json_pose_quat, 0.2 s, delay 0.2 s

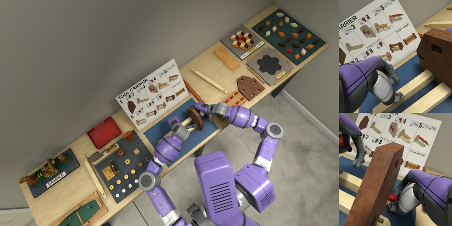R 575 -270 38, 5 34 -94, 100 6 7, 8, tips 16 32 124, 15 65 125, 6 45 63, -10 43 57. L 577 -127 81, -4 -9 -100, -99 11 3, 30, tips 15 -24 124, 24 -69 125, 6 -70 125, -10 -40 67. Base. Camera 224 85 1349, 33 -16 -93, -60 -80 -8
{"right": {"position": [0.575, -0.270, 0.038], "rotation": [0.099, -0.672, -0.720, -0.143], "gripper": 0.008, "thumb": [0.016, 0.032, 0.124], "index": [0.015, 0.065, 0.125], "middle": [0.006, 0.045, 0.063], "ring": [-0.010, 0.043, 0.057]}, "left": {"position": [0.577, -0.127, 0.081], "rotation": [0.045, 0.667, -0.744, 0.021], "gripper": 0.030, "thumb": [0.015, -0.024, 0.124], "index": [0.024, -0.069, 0.125], "middle": [0.006, -0.070, 0.125], "ring": [-0.010, -0.040, 0.067]}, "base": [0.000, 0.000, 0.000]}

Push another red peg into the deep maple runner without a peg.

{"right": {"position": [0.575, -0.272, 0.042], "gripper": 0.015, "thumb": [0.015, 0.025, 0.124], "index": [0.014, 0.067, 0.125], "middle": [0.007, 0.044, 0.070], "ring": [-0.010, 0.041, 0.065]}}
